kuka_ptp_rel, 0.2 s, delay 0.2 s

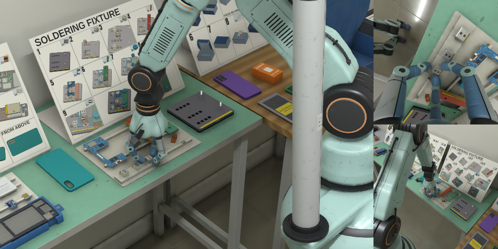R joints -24 37 111 -7 26 31, 405 194 826, 0 0 -100, 100 -1 0, 25, tips 0 -21 146, 18 11 147, -18 10 146. Torso joints 280. Base. Camera -574 972 1841, 59 -55 -59, -68 -74 1

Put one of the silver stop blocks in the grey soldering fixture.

GRIP(13.3)
SET_thumb({thumb_x 0.0, thumb_y 3.5, thumb_z 0.1})
SET_index({index_x 2.6, index_y 0.5, index_z 0.3})
SET_middle({middle_x 3.4, middle_y -2.4, middle_z -0.1})
